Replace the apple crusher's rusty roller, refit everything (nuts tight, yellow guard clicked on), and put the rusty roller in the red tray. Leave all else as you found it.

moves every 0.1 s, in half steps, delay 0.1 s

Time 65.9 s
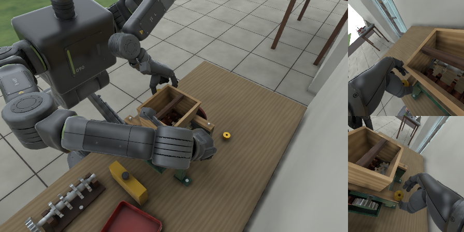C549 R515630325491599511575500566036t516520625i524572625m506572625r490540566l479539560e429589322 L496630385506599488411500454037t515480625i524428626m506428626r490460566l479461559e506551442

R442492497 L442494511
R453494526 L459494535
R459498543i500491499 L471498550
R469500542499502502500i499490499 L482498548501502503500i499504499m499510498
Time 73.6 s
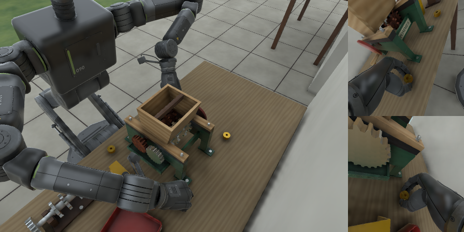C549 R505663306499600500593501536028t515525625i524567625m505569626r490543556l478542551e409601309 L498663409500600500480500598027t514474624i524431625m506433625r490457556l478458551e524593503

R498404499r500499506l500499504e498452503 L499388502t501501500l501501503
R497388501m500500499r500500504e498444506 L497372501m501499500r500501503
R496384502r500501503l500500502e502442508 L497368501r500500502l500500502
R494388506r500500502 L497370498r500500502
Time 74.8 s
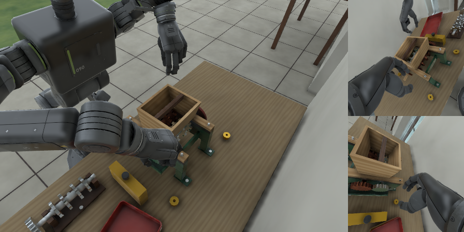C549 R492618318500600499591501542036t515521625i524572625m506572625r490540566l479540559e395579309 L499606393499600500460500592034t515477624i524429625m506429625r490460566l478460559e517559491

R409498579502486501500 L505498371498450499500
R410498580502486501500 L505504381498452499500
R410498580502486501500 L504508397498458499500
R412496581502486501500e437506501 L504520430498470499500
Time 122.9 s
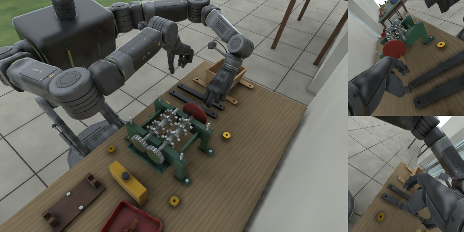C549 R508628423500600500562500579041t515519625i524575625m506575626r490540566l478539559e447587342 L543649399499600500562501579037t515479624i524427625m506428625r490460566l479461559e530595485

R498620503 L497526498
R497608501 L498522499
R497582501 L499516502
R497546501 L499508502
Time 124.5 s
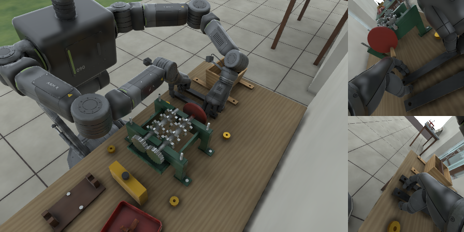C549 R509664425500600501562500579041t515519625i524575625m506575626r490540566l478539559e448610343 L543664398500600500562500579037t515479624i524427625m506428625r490460566l479461559e530601484

hold
hold
hold
Rt500506500i500495500m500494500 Lt500495500i500504500m500505500
hold
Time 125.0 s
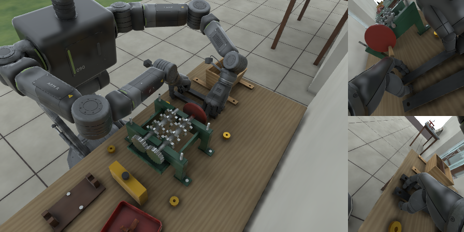C549 R509664425500600500562500579041t515519625i524575625m506575626r490540566l478539559e448610343 L543664398501600500562499579037t515479624i524427625m506428625r490460566l479461559e530602484

Ri500495500m500494500 Lt500495500i500504500m500505500
Rt500505500i500495500m500494500 Lt500495500i500505500m500505500
Rt500505500i500495500m500494500 Lt500496500m500505500
Rt500505500i500495500m500494500 Lt500496500i500505500m500505500
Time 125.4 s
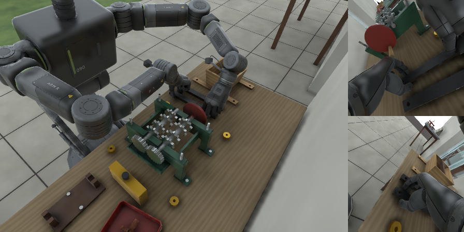C549 R509664425500600501562500579026t515526625i524568625m506566626r490540566l478539559e448610343 L543664398501600500562499579024t515473624i524433625m506434626r490460566l479461559e530602484

Rt500505500i500494500m500494499 Lt499500500i500505500m500500499
Rt500500499i500495500m500499499 Lt500499499i500501500m500502499
Rt500506498i499497499m500495498 Lt501487496i499505498m500507497r500500499l500500499
R496500499t501518494i498493497m500490496r500500498l501501498 Lt502475491i498510496m500513495r500500497l500500497
Rt503529490i498488496m499485494r500500497 Lt503469488i498514495m499516494l501500497
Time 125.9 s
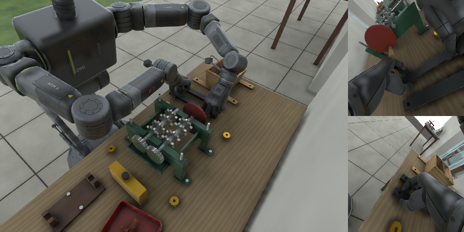C549 R509664425500600501562500579021t515527624i524563626m506564626r490540566l478539559e448610343 L543664398501600500562499579021t515471624i524436625m506436625r490460566l479461559e530602484

Rt504532488i498486495m499484493l501501497 Li498514495r500500497
R497490501r500500497 L498488499r500500497l501499498
R497476501r500500497l500500498 L498476499m499515493l501499498
R497452498l500500498 L497452498r500500497l500500498
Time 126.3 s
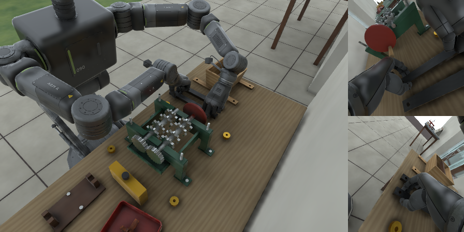C549 R509664425500600500562500579018t515530624i524563625m506563626r490540563l479540556e448610343 L543664399501600500562499579018t515470624i523436625m506437625r490460562l479461556e530602484

R493426496r500500497l500500498 L493426496r500500497l500500498
R492402494 L491400492e497458501
R490378493r500501497l500501498e498430496 L489376491r500499498l500499498e497448493
R487370487e492406494 L487368487e496446488
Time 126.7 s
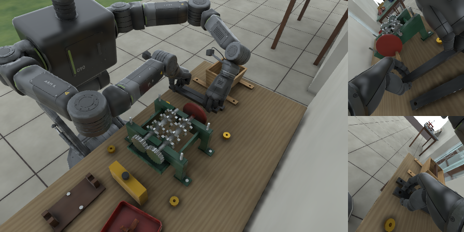C549 R509649424500600500562499579018t515530624i524563625m506563626r490540559l479540554e448601341 L543650398501600500562499579018t515470624i523436625m505437625r490460559l479460553e530594485

R485372483e486406493 L485370480e496450481
R478392468i498486495r500501498l500501498e476432482 L479392467r500499499l500499499e498454467
R467416449e467462466 L468416447
R456444422e450484442 L456444422
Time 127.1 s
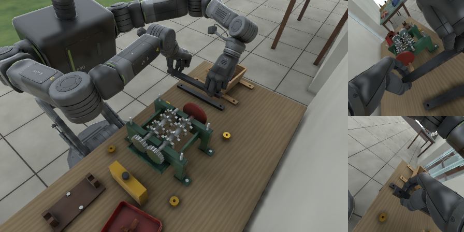C549 R506627420500600500562500579018t515530624i524563625m506563626r490541557l478541552e443586337 L540627393501600500562499579018t515470624i523436625m505437625r490459557l478459552e529585479

R445470403r499501499e435500428 L444468400r499499499
R438486388e425522421 L437486386500500500500
R434494386 L434494383
R434498386499502502500 L434496383
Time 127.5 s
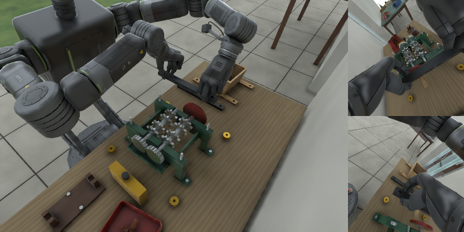C549 R497622403501600501562499579018t515530624i524563625m506563626r490542556l478542551e433587325 L531622376501600501562499578018t515470624i523436625m505437625r490458557l478459551e528582467

R434498386 L434496383e473496393
R435498384 L434496383498500499500e464494389
R434496383 L435494382e453496379
R438498388 L438496388e447504385
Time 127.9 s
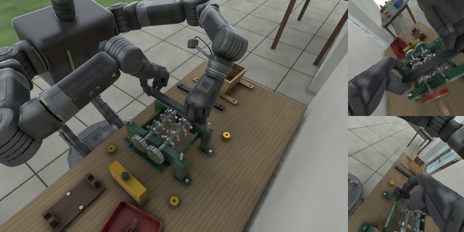C549 R485622380500600500563499578018t515530624i524563625m506563626r490542556l478542551e414593312 L519622353500600501562499578018t515470624i523437625m505437625r490458556l478459551e523580446

R441500398 L442498396498500499500e440506392
R455510424 L456508422e450514416
R472524455 L472522455e471520447
R490526483 L490526483497500501500e490518479
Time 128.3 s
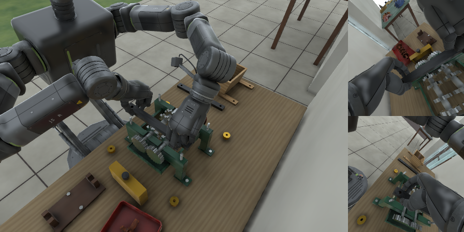C549 R474622360501600501563499578018t515530624i524563625m506563626r490542556l478542551e396597305 L507623333501600501563499578018t515470624i523436625m505437625r490458556l478459551e513581425

R498516499
hold
hold
hold
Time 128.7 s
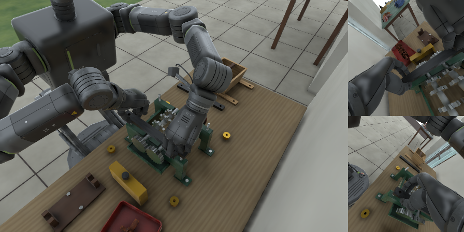C549 R473626357500600500562500578018t515530624i524563625m506563626r490542556l478542551e393599305 L506626330500600500563500578018t515470624i523436625m505437625r490458556l478459551e512583423

R500502507500502500500 L501500506
R502506511 L502504508499500497500
R502510511 L502506508
R502510508 L501506506
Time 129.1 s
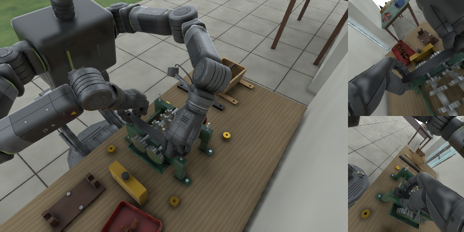C549 R472627358500600500563500578018t515530624i524563625m506563626r490542556l478542551e393600305 L506627330501600500563499578018t515470624i523436625m505437625r490458556l478459551e513584424

R501510506 L501506503
R499510504 L501506503
L501502503
hold
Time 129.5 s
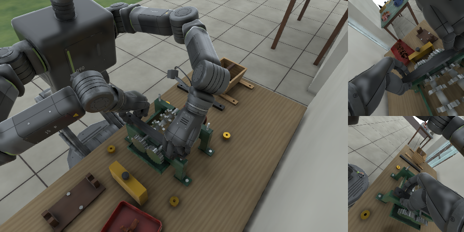C549 R473629358500600500563500578018t515530624i524563625m506563626r490542556l478542551e392601305 L506629331502600500563499578018t515470624i523436625m505437625r490458556l478458551e513585424

hold
R499508504 L499506504
R499518504500500500500 L499516504
R499526504 L499522504
